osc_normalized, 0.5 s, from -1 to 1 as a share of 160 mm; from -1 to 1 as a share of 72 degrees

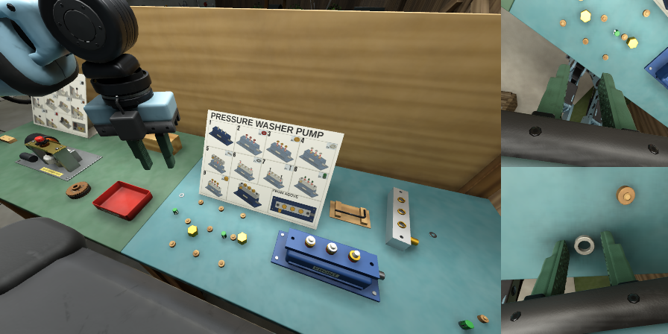R 289 -404 14, 1 0 -100, 17 -99 0, 35. L 348 281 314, 0 -1 -100, 43 -90 0, 32. Base. Camera 156 28 546, 69 25 -68, 34 -94 0

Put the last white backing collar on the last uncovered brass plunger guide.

[0.000, -0.001, -0.004, 0.000, 0.000, 0.000, 0.78, 0.000, 0.000, 0.000, 0.000, 0.000, 0.000, 0.42, 0.000, 0.000, 0.000]
